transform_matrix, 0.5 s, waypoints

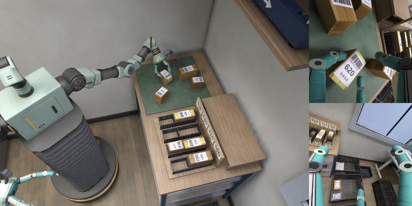R 484 -180 483, 73 58 -35, 61 -79 -5, 142, tips 0 -82 147, 71 41 147, -71 41 147. L 175 797 102, 74 -9 -67, 66 -8 75, 71, tips 0 44 146, 37 -22 146, -37 -22 146. Base. Camera 883 -16 1317, -40 39 -83, 70 71 -1
right matrix: 0.303 0.610 0.732 0.484 0.180 -0.791 0.584 -0.180 0.936 -0.045 -0.350 0.483; gripper: 0.142; thumb: 0.000 -0.082 0.147; index: 0.071 0.041 0.147; middle: -0.071 0.041 0.147
left matrix: 0.117 0.662 0.740 0.175 0.993 -0.079 -0.087 0.797 0.001 0.745 -0.667 0.102; gripper: 0.071; thumb: 0.000 0.044 0.146; index: 0.037 -0.022 0.146; middle: -0.037 -0.022 0.146
base: 0.000 0.000 0.000

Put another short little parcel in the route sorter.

left matrix: 0.118 0.664 0.738 0.175 0.993 -0.080 -0.087 0.797 0.001 0.743 -0.669 0.086; gripper: 0.055; thumb: 0.000 0.035 0.147; index: 0.030 -0.018 0.146; middle: -0.030 -0.017 0.146
